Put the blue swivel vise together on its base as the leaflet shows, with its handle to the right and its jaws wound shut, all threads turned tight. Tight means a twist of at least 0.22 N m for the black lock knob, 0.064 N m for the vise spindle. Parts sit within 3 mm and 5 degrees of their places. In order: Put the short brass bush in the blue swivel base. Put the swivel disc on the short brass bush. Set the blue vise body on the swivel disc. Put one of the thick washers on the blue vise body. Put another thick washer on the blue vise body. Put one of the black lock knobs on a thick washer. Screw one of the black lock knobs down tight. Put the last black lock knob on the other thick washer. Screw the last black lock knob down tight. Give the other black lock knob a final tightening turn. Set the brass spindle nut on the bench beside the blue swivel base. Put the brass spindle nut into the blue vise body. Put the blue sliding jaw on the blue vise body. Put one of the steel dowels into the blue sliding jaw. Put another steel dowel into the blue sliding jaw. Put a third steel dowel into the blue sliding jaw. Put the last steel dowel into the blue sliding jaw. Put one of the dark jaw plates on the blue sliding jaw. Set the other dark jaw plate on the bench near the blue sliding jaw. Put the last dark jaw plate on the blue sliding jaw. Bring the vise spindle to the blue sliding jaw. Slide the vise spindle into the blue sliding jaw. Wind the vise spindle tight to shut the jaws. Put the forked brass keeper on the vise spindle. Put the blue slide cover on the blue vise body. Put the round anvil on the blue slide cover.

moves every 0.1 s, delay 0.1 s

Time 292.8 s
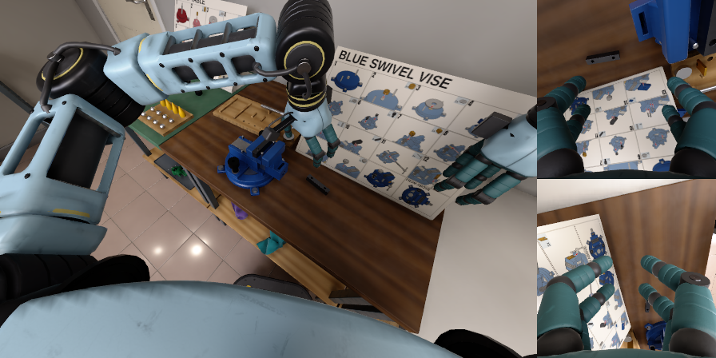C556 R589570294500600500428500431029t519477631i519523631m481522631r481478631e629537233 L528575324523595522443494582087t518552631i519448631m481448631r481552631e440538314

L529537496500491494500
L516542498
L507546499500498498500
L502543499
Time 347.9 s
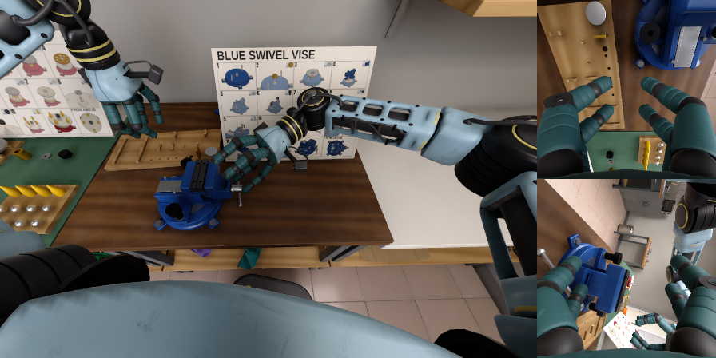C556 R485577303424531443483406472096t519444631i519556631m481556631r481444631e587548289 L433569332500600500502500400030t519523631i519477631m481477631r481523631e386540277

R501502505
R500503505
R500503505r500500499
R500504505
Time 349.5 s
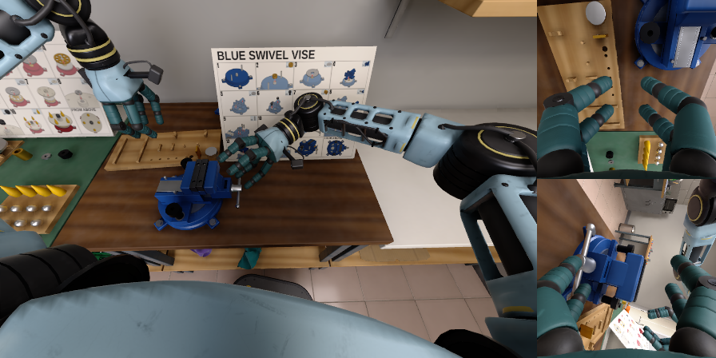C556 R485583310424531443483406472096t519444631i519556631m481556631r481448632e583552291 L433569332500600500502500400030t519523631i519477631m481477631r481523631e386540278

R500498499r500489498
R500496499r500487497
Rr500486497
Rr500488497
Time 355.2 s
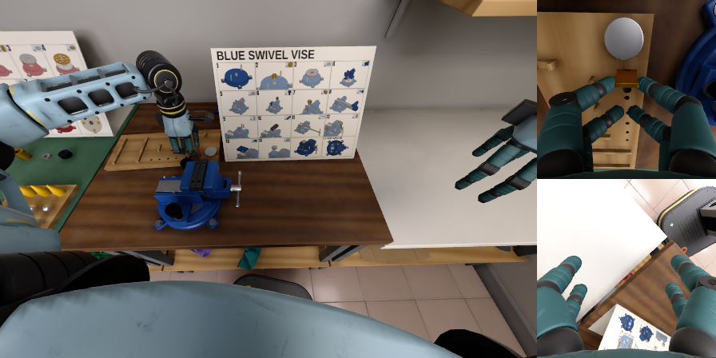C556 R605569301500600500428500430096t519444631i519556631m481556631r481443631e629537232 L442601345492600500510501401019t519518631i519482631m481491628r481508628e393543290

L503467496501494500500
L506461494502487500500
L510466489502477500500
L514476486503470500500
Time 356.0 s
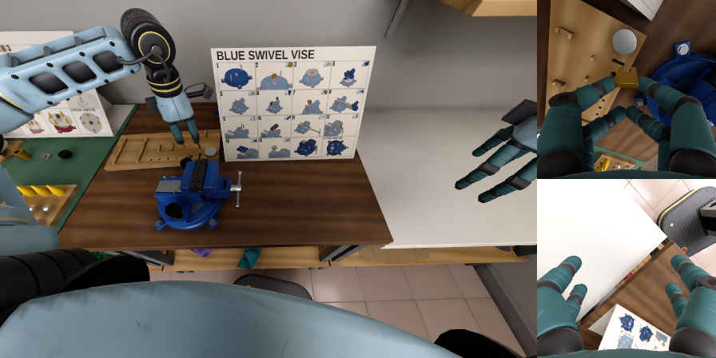C556 R605569301500600500428500430096t519444631i519556631m481556631r481443631e629537232 L448584339490600502554507416019t519517630i519482631m481493627r481507627e394538290

L516488483504464500500
L516488484505464500500
L516488484505464500500
L516487484505464499500
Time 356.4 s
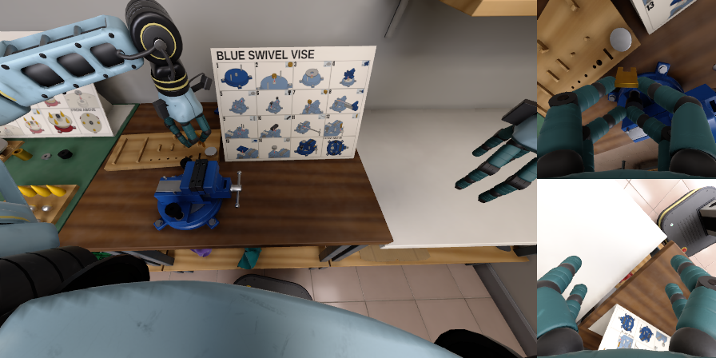C556 R605569301500600500428500430096t519444631i519556631m481556631r481443631e629537232 L454580334489599503585511449019t519517630i519482631m481493627r481507627e396535292

L516487483505464499500
L516487483505464499500e509487504
L516488484505464499500
L516488484505464499500
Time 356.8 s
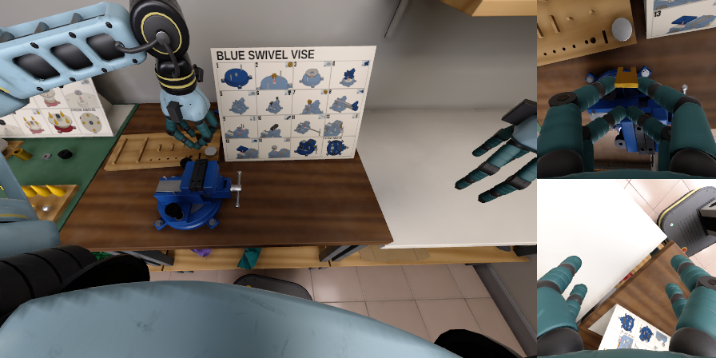C556 R605569301500600500428500430096t519444631i519556631m481556631r481443631e629537232 L460575328488599505599512492019t519517630i519482631m481493627r481507627e398532293

R499500499 L516488484505464499500
L516487483505465499500
L516487483506465499500
L516487484506464498500e512484502
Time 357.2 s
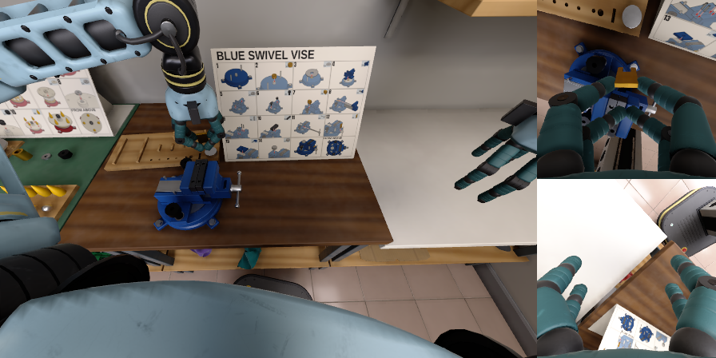C556 R604569301500600500428500430096t519444631i519556631m481556631r481443631e629537232 L466571323487599506592510537019t519517630i519482631m481493627r481507627e402528295

L516488484506464498500e512483501
L516488484506464498500e513483501
L515488483506465498500e514484501
L515488484506465498500e514483500
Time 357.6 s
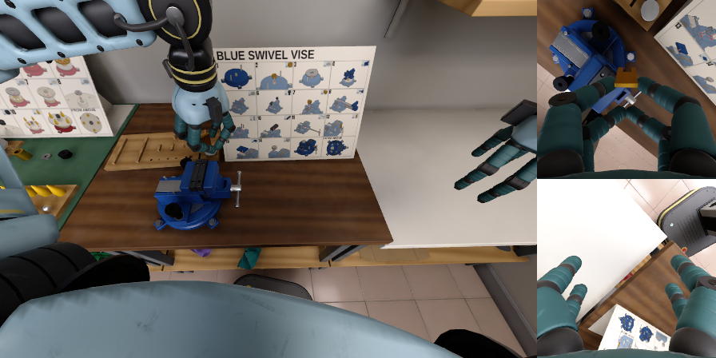C556 R604569301500600500428500430096t519444631i519556631m481556631r481443631e629537232 L473566317486599507567504574019t519517630i519482631m481493627r481507627e406521295

L516489484506465497500e514483499
L516492484506465497500e515483499
L514504485505467497500
L512518486505470498500
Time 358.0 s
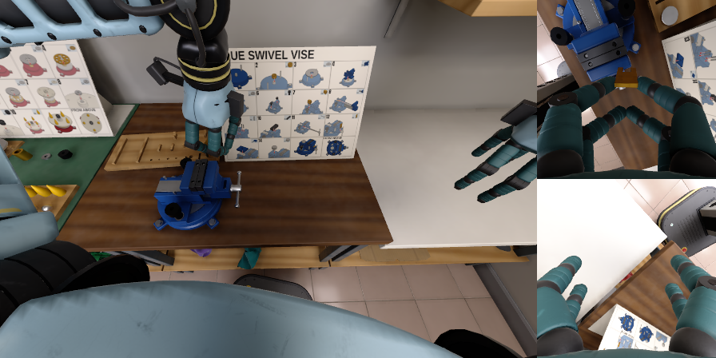C556 R604569301500600500428500430096t519444631i519556631m481556631r481443631e629537232 L479563311485598509529496596019t519517630i519482631m481493627r481507627e412515295

L509532490504479498500
L505539494502487499500
L501537497
L499530498
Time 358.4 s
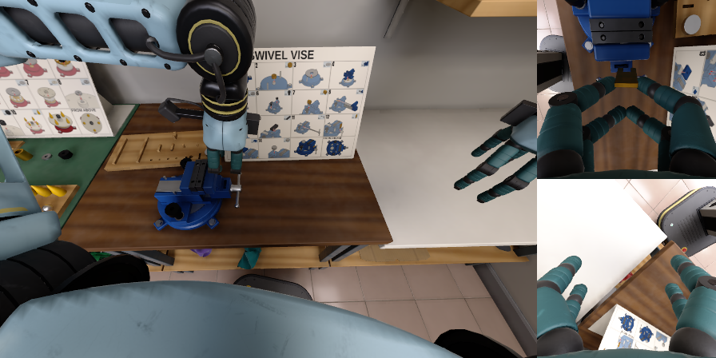C556 R604569301500600500428500430096t519444631i519556631m481556631r481443631e629537232 L483573308484598510500490600019t519517630i519482631m481493627r481507627e415515297

L499517498
L499507498
L499501499
hold
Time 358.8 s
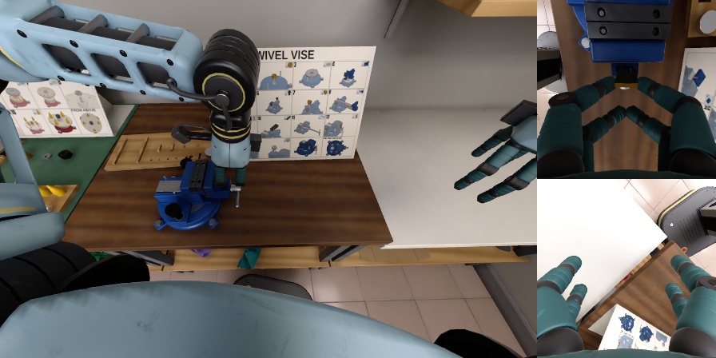C556 R604569301500600500428500430096t519444631i519556631m481556631r481443631e629537232 L483580307484598509498490600019t519517630i519482631m481493627r481507627e416517299

hold
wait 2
L499501499
L500503499500499502500
L500504499
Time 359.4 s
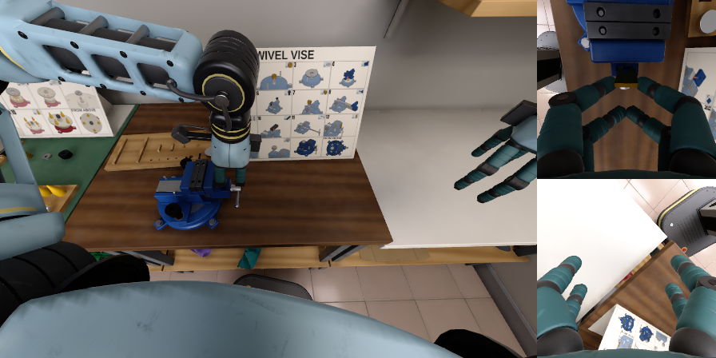C556 R604569301500600500428500430096t519444631i519556631m481556631r481443631e629537232 L483581308484598509498491600019t519517630i519482631m481493627r481507627e415517299

L500504499500499503500
L500503499
L500502498
L501502498
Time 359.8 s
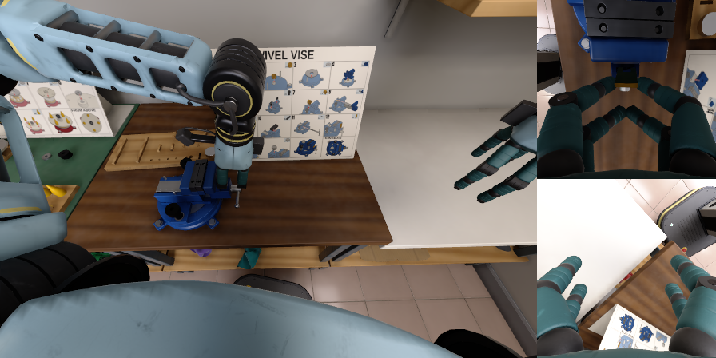C556 R604569301500600500428500430096t519444631i519556631m481556631r481443631e629537232 L483582308481598509497491600019t519517630i519482631m481493627r481507627e418517300

L501502498
L501502498
L500501498500500499500
L498501499499500496500
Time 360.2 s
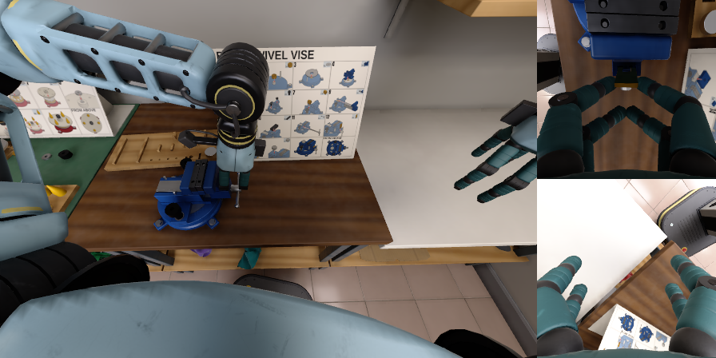C556 R604569301500600500428500430096t519444631i519556631m481556631r481443631e629537232 L484583307481598509497491600019t519517630i519482631m481493627r481507627e419517301

L495501500498500492500e482506493
L493501501497500490500
L499500499500500501500
hold
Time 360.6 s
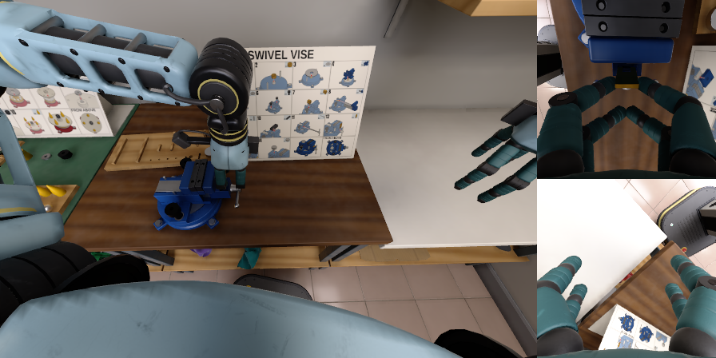C556 R604569301500600500428500430096t519444631i519556631m481556631r481443631e629537232 L483583307489599506496493600019t519518630i519483630m481493627r481507627e413519299

hold
hold
hold
hold
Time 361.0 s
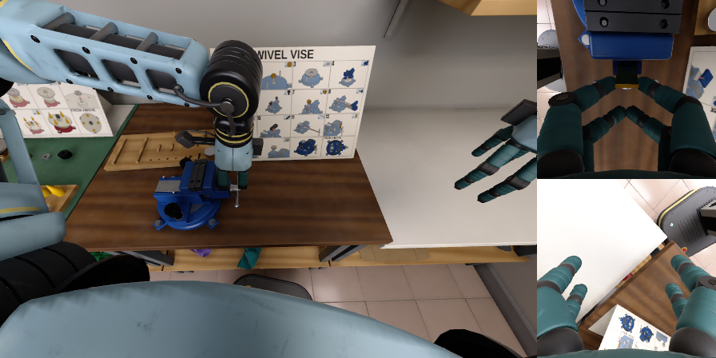C556 R604569301500600500428500430096t519444631i519556631m481556631r481443631e628537232 L483583307484598507497492600019t519518630i519483630m481493627r481507627e416517300

L498497499501500499500
L498494500
L496493500502501498500
L495494500502501498500
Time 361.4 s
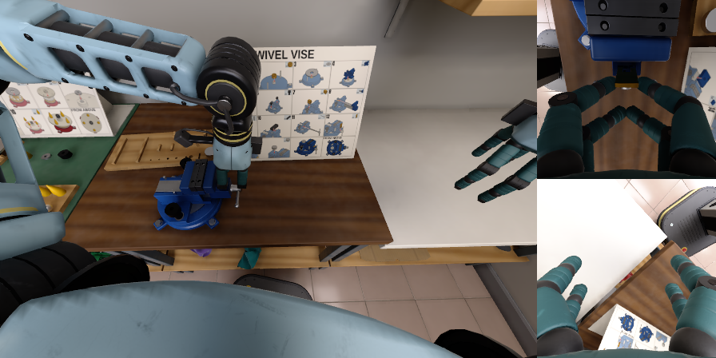C556 R604569301500600500428500430096t519444631i519556631m481556631r481443631e629537232 L483582307484598508497491600019t519518630i519483631m481493627r481507627e416517299

L495496500
hold
hold
hold
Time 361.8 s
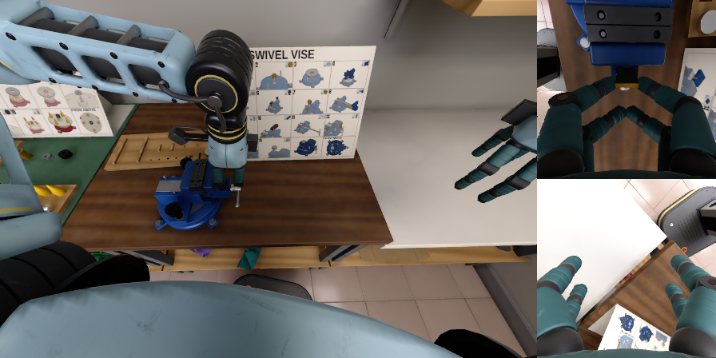C556 R604569301500600500428500430096t519444631i519556631m481556631r481443631e629537232 L482581308486599510498490599019t519518630i519483631m481493627r481507627e414517298

L500500499
L500501499500500501500
L501503499500500502500
L501504499500500503500
L502504499500500503500
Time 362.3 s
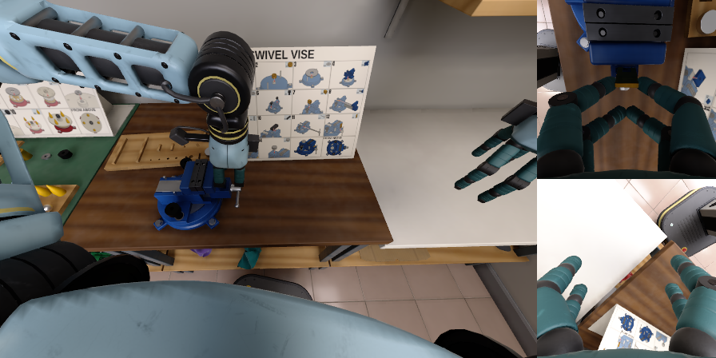C556 R604569301500600500428500430096t519444631i519556631m481556631r481443631e629537232 L482581308485598510498490599019t519518630i519483631m481493627r481507627e415517298

L502503499
L501502498500500501500
L500502498
L500502498
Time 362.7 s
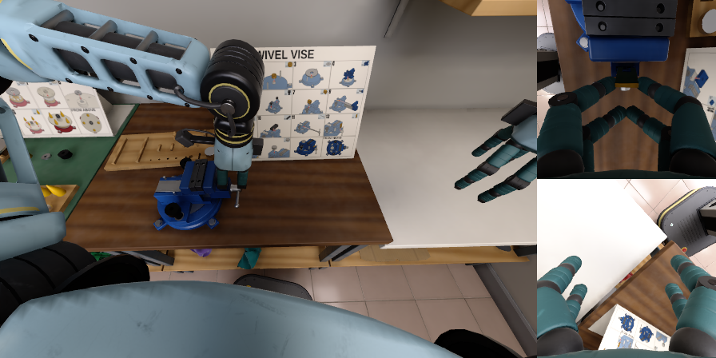C556 R604569301500600500428500430096t519444631i519556631m481556631r481443631e629537232 L483582307482598510498490599019t519518630i519483631m481493627r481507627e417517300

L501502499
L501501499
L498501499499500496500
L495501499498501492500
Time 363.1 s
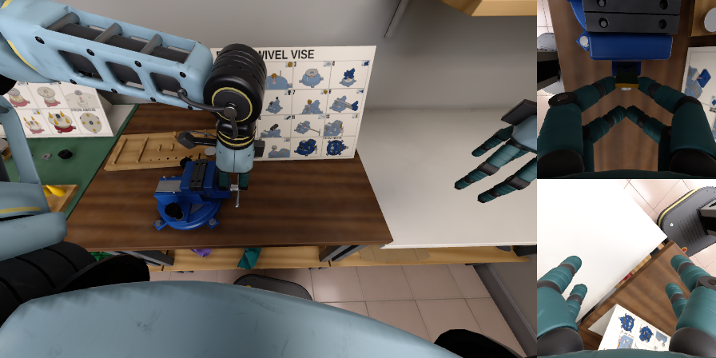C556 R604569301500600500428500430096t519444631i519556631m481556631r481443631e629537232 L484583307482598510498490599019t519518630i519483631m481493627r481507627e418517300

L493501500497500490500
L493501501496500490500
L494501502495500490500
L495501502495500491500
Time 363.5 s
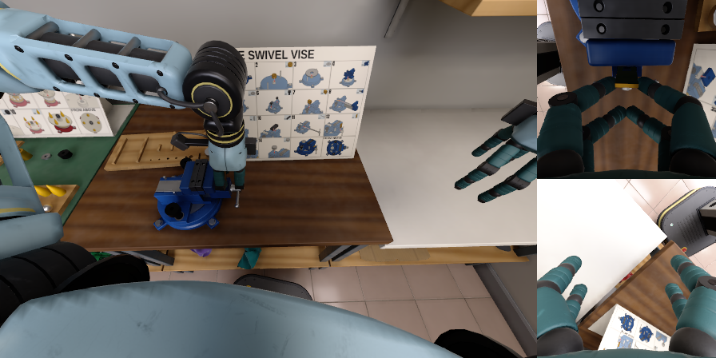C556 R604569301500600500428500430096t519444631i519556631m481556631r481443631e629537232 L482584307493600506497493600019t519518630i519483631m481493627r481507627e411521298

L496502501496500493500
L497504500
L498506499499500498500
L499507499
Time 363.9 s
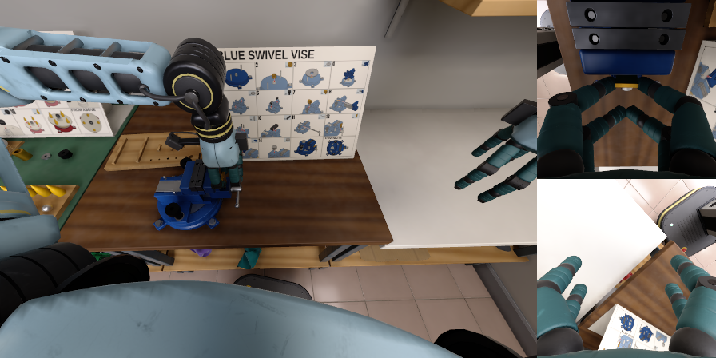C556 R604569301500600500428500430096t519444631i519556631m481556631r481443631e629537232 L481585308502600501497499600019t519518630i519483631m481493627r481507627e405525296

L499507499500500499500
L499506500500500499500
L499506500500500498500
L499506499499500498500
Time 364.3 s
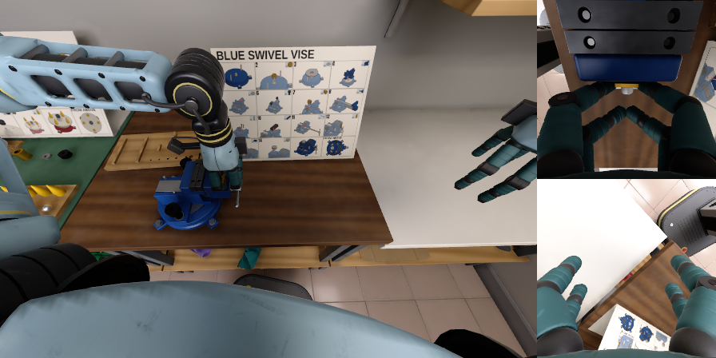C556 R604569301500600500428500430096t519444631i519556631m481556631r481443631e629537232 L481587308503600501497499600019t519518630i519483631m481493627r481507627e404526296

hold
hold
hold
hold
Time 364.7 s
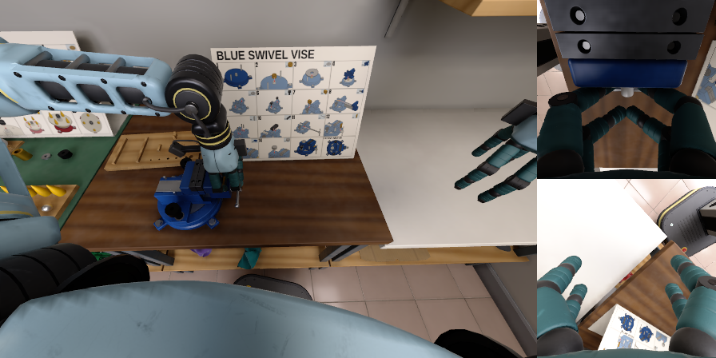C556 R604569301500600500428500430096t519444631i519556631m481556631r481443631e629537232 L481589308505600500497500600019t519518630i519483631m481493627r481507627e403528296

Lt500494499i500510497m500501500
Lt500498500i500503499r500499500
Lt500501500i500499500m500499500r500501500
L499500499t500503499i500497500m500497500r500503500
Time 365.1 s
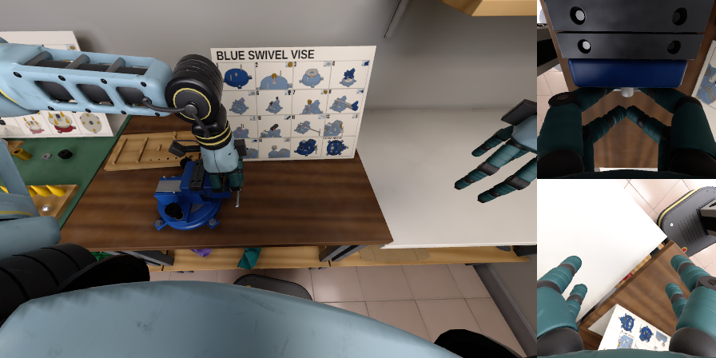C556 R604569301500600500428500430096t519444631i519556631m481556631r481443631e629537232 L481589308505600500497500600020t519518631i519482631m481492627r481507628e403528296

Lt500505499i500495499m500494500r500506500
Lt500507500i500493500m500489502r500513502
Lt500504501i500496500m500488503r500513503
Lm500489503r500511503
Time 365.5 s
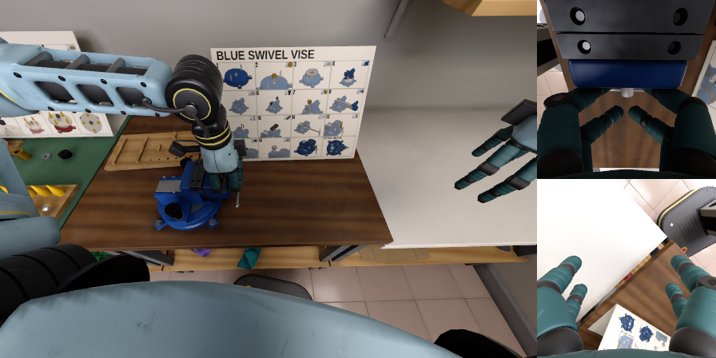C556 R604569301500600500428500430096t519444631i519556631m481556631r481443631e629537232 L481589308505600500497500600027t519522630i519479630m481489627r481510628e403528296

L499498500r500507502
L499489499
L499478499m500498501
L499466499
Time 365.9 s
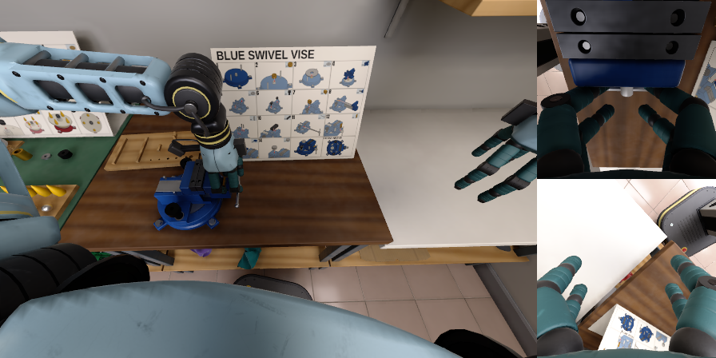C556 R604569301500600500428500430096t519444631i519556631m481556631r481443631e629537232 L481589308505600500497500600033t519525631i519476631m481478630r481523631e403527295

L497459501500499500500t500505500i500494500m500493500r500507500
L488461509501496498500t500517500i500482500m500482500r500519500
L475469519502492495500
L461482529503488492500i500487500m500487500r500513500
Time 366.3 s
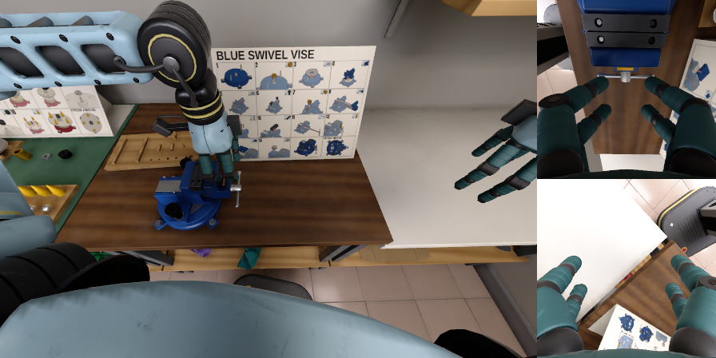C556 R604569301500600500428500430096t519444631i519556631m481556631r481443631e629537232 L479575309505600501495500600043t519530631i519471631m481471631r481529631e401524293

L452492536504486491500
L447499539504484490500
L447501541504483490500
L449503543504482489500
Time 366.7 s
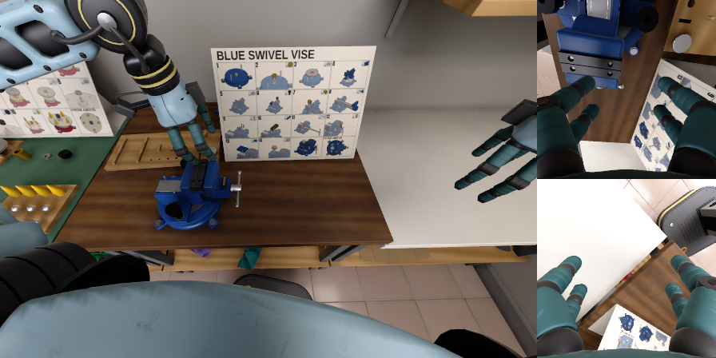C556 R604569301500600500428500430096t519444631i519556631m481556631r481443631e629537232 L465570321516598506479498598067t519542631i519458631m481459631r481541631e390533283

L453506545505481489500
L459510549506480489500
L466515553508478489500
L475521556509477489500
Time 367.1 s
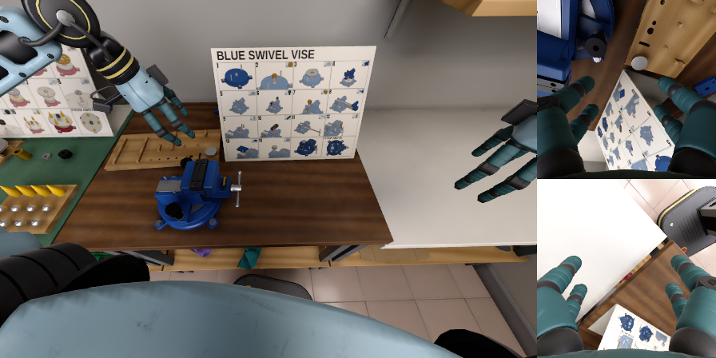C556 R605569301500600500428500430096t519444631i519556631m481556631r481443631e629537232 L448572338528595516457498590067t519542631i519458631m481458631r481542631e384542274

L483525557510476490500e501502502
L490528557511476489500
L494528558512477488500
L498529558512478488500
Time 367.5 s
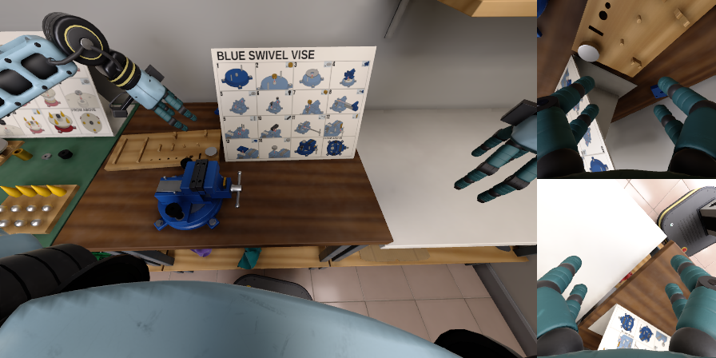C556 R605569301500600500428500430096t519444631i519556631m481556631r481443631e629537232 L441580359534588535432497574067t519542631i519458631m481458631r481542631e384544275

L502527558511480489500
L513523557508484492500
L523518556505487495500e532492544
L531516555504490498500e540491547
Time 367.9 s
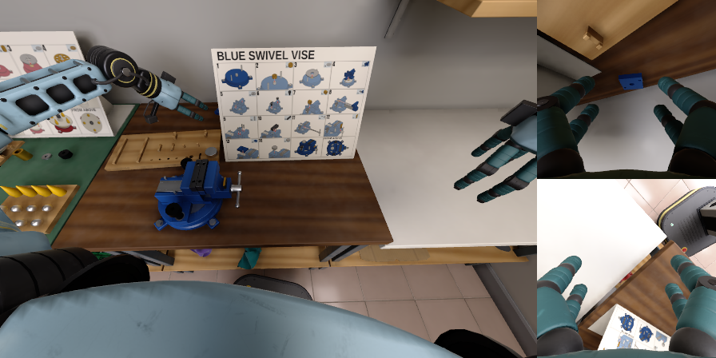C556 R605569301500600500428500430096t519444631i519556631m481556631r481443631e629537232 L441590381534578553416500555067t519542631i519458631m481458631r481542631e388543283

L533514555503491500500
L532513553503491500500
L530513549503492499500
L523515536503494499500
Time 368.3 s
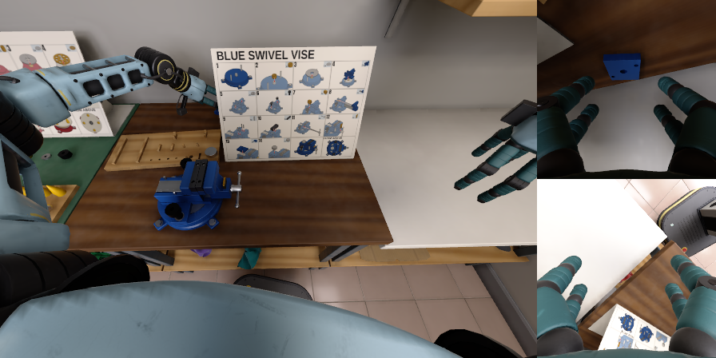C556 R604569301500600500428500430096t519444631i519556631m481556631r481443631e629537232 L452595401529576558410500545067t519542631i519458631m481458631r481542631e404541300

L514516522502496500500
L507512509
hold
hold
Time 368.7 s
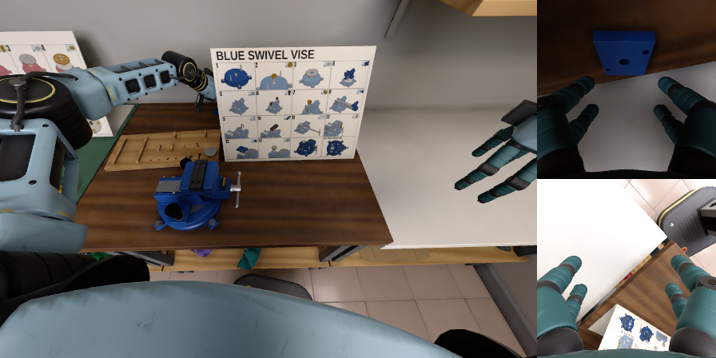C556 R604569300500600500428500430096t519444631i519556631m481556631r481443631e629537231 L457600412526575561408500539067t519542631i519458631m481458631r481542631e415545308

hold
L500507499
L500513499
L500517499
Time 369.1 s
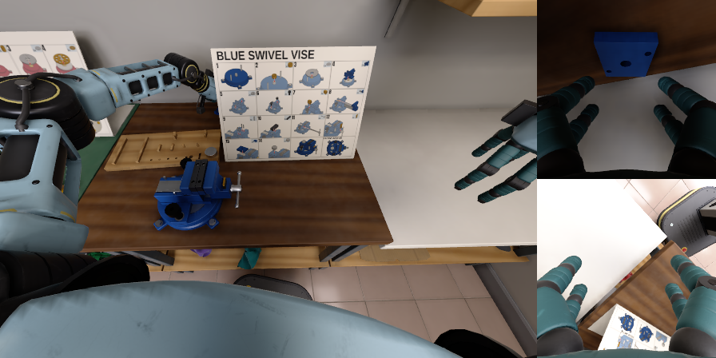C556 R604569300500600500428500430096t519444631i519556631m481556631r481443631e629537231 L458601412526575561408500539067t519542631i519458631m481458631r481542631e415545308

L500517499501500499500
L500511499
hold
L500501498
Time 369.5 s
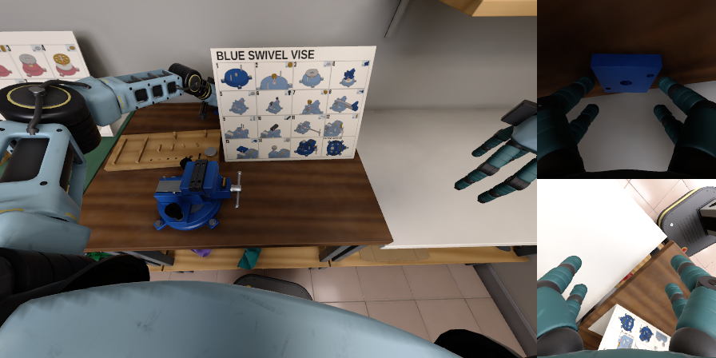C556 R604569300500600500428500430096t519444631i519556631m481556631r481443631e629537231 L458607412526574562408500539067t519542631i519458631m481458631r481542631e416548308

Lt500494500i500506500m500506500r500494500
Lt500499500i500503500m500502500r500498500
Lt500493499i500511499m500511499r500490499
Lt500487498i500520497m500520497r500480497
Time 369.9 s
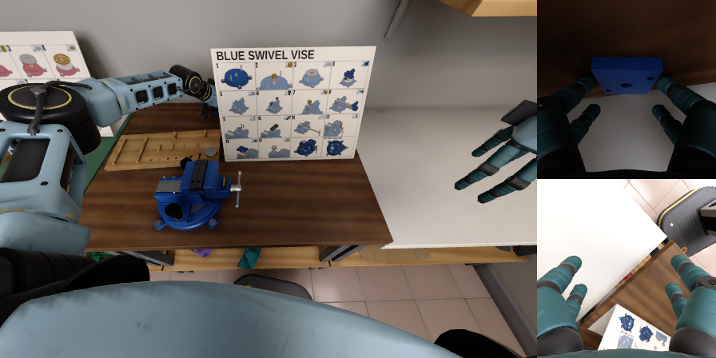C556 R604569300500600500428500430096t519444631i519556631m481556631r481443631e629537232 L458607412526574562408500539063t518540631i519460631m481461631r481539631e416548309

L499498499t500482497i500526495m500526495r500474495
L498491497500501501500t500484497i500524495m500522495r500478495
L494482493500502501500t500481497i500527494m500516495r500483495
L485478480499506501500t500483497i500524495m500506498r500494498
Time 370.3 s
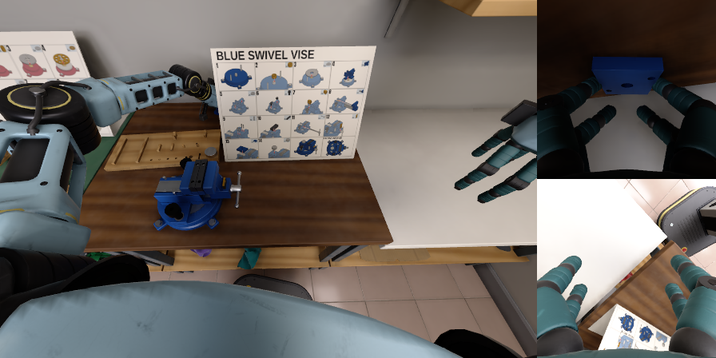C556 R604569300500600500428500430096t519444631i519556631m481556631r481443631e629537231 L458607412526574562408500539050t518534630i519467630m481483628r481517628e415548308

L475478466497509502500t500487499i500519497m500497502r500503502
L467482455496513503500t500491500i500515498m500490504r500510504
L464484451496515503500t500493500i500512498m500488504r500512504
L463486450497515502500t500495500i500510499m500489503r500511503
